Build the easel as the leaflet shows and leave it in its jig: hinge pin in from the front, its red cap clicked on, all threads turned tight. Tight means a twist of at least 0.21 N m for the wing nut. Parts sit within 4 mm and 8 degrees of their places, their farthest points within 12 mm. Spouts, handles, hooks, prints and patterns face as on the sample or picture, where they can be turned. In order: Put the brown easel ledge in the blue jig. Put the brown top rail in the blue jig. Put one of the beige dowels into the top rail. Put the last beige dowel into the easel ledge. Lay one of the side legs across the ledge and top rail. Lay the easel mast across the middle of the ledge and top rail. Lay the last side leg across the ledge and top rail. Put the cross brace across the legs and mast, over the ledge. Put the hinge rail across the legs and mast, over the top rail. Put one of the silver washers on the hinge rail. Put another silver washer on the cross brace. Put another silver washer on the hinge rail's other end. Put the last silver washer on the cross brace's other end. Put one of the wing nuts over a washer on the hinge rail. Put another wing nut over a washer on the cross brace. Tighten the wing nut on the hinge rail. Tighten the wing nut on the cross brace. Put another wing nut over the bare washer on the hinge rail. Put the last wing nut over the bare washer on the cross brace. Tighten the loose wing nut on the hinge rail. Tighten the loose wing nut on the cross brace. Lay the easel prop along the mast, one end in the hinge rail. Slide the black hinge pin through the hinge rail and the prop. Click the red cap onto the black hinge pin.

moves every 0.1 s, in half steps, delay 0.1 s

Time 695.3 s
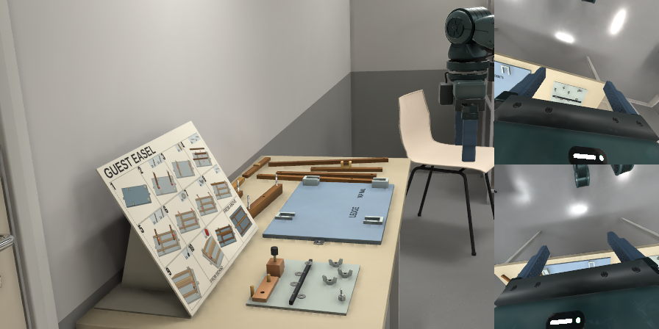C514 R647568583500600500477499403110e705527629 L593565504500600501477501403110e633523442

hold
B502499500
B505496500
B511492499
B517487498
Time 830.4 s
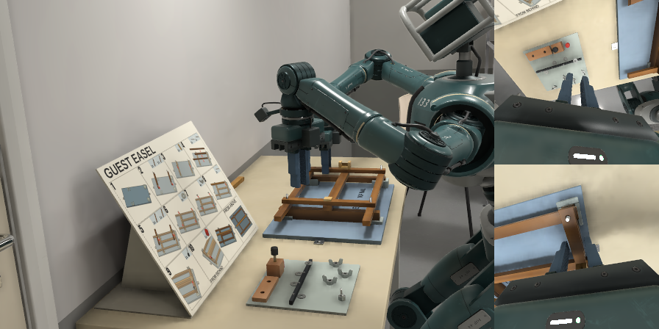C514 R555619678501600499531501595030e605548731 L523588540500600500573500568016e570565492

R498444499e512472496
R500436500e513468495
R500438500
R500454500
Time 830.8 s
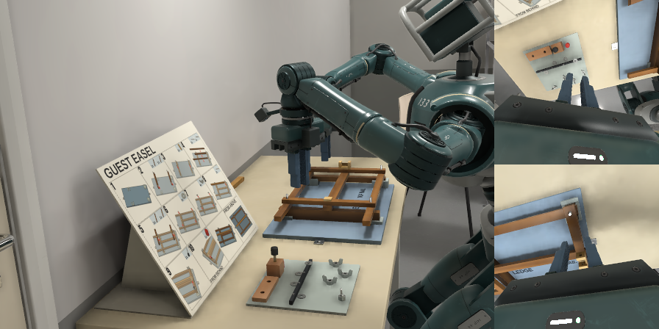C514 R555605678501600499531501595030e607542730 L523588540500600500573500568016e570564492

R500472500
R500486500
hold
hold
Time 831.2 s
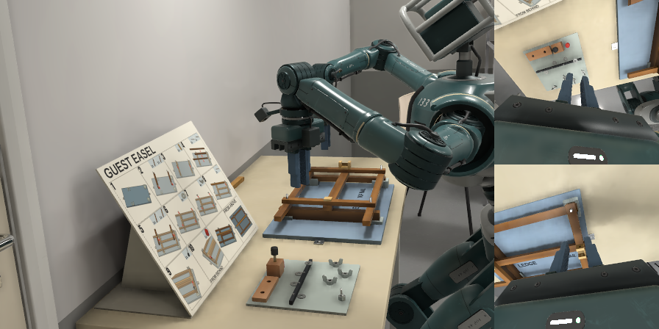C514 R555601678501600499530501595030e608541730 L523588540500600500573500568016e570565492

hold
B498498500
B492493500
B483485500
B474478499
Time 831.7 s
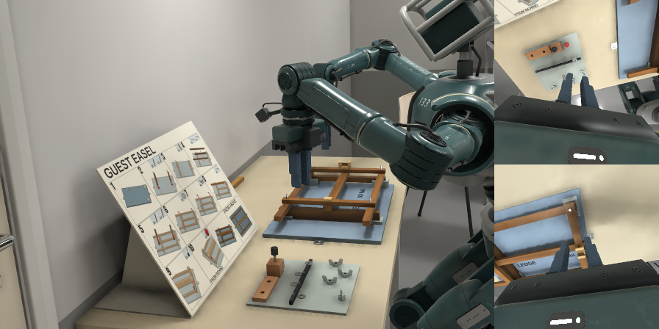C514 R559602679502600499530500595030e612541732 L527588542500600500573500568016e574565493

B468472499
B466469499
B465468499
B467470499
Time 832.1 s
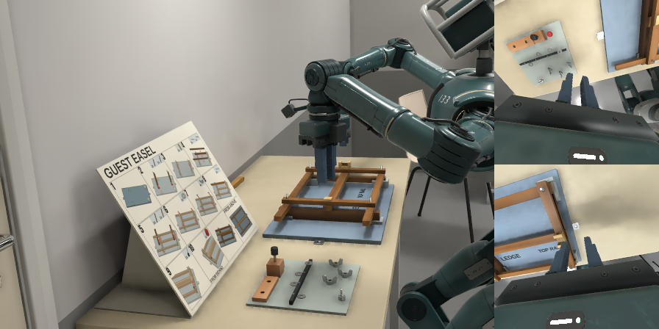C514 R577602688502600499531500595030e630541740 L544588550500600500574500568016e592565502

B471474499
B478480500
B486488500
hold
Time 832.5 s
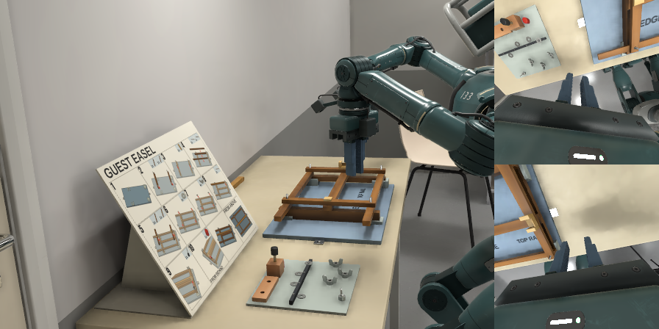C514 R589602694501600499531501595030e642541746 L557588556499600500574500568016e604565507

hold
hold
hold
hold
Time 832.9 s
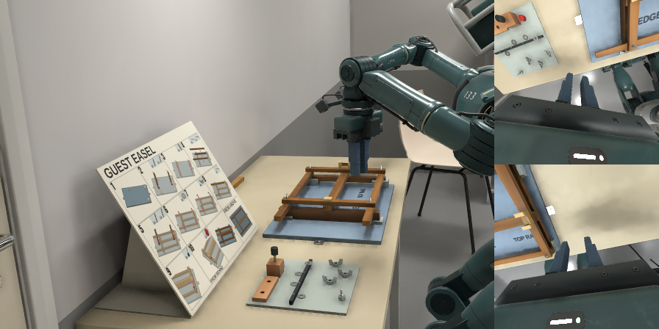C514 R589602693501600499531501595030e642541746 L557588556500600500574500568016e604565507

hold
R507490505 L493506495500500500510
R516476513 L483514489
R532456526 L468526478
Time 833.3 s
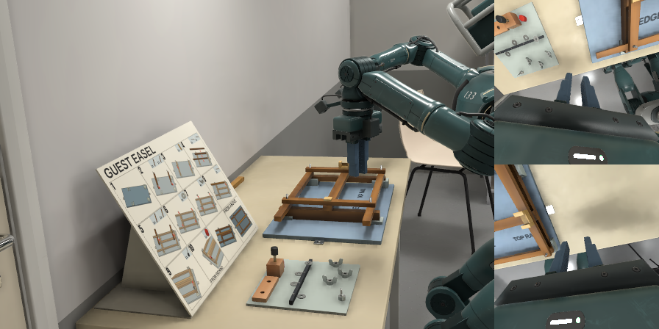C514 R591599695501600499531500595030e644540747 L555589555500600500574500568026e604565507

R544440535502500501500 L454536470
R551434538 L443544464
R549440538502500501500 L435550458
R532474526 L431554457
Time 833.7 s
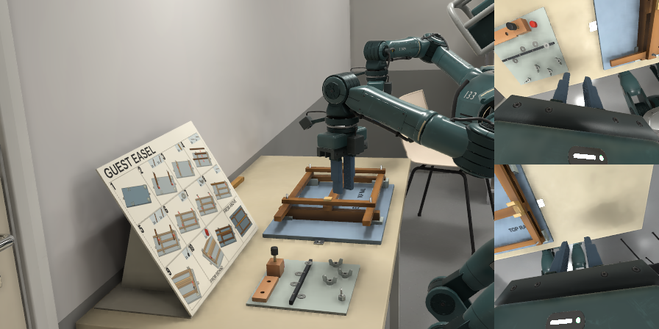C514 R602585703500600500531500595030e657540751 L542600546500600500574500568026e602566508

R513508510500500500500 L431554457
R504518502 L431556457
L439560460
L459564474
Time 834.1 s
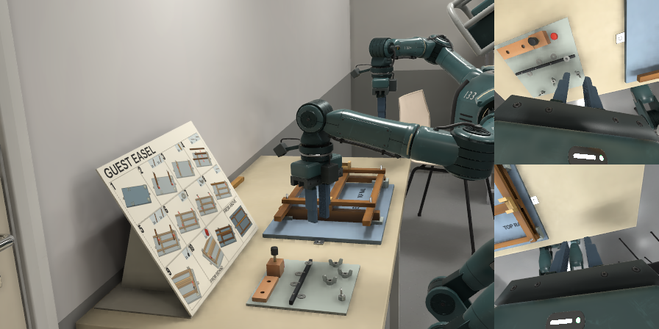C514 R603588704500600500531500595030e659541752 L528612537500600500574500568026e598568511

L477566486
L491552496
L498532499
L500514500
